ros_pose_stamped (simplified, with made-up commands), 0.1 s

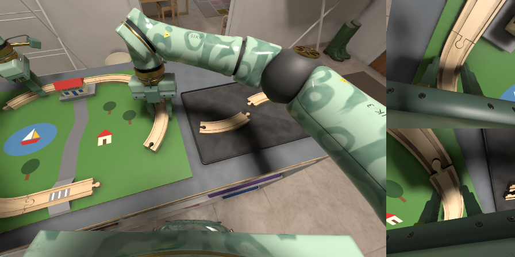R 475 102 858, -15 -3 -99, 8 -100 2, 40. L 590 549 844, 0 1 -100, -84 -54 0, 39. Base. Camera 198 1 1218, 53 1 -85, 1 -100 0
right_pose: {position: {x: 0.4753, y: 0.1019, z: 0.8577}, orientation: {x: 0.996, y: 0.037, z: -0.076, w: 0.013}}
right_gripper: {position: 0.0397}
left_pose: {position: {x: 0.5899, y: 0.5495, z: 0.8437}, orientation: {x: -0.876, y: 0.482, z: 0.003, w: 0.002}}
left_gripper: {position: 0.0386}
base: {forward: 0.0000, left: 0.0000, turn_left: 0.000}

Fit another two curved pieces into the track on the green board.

right_pose: {position: {x: 0.4759, y: 0.1021, z: 0.8521}, orientation: {x: 0.996, y: 0.032, z: -0.077, w: 0.013}}
right_gripper: {position: 0.0298}
left_pose: {position: {x: 0.5900, y: 0.5498, z: 0.8424}, orientation: {x: -0.875, y: 0.483, z: 0.000, w: 0.000}}
left_gripper: {position: 0.0290}
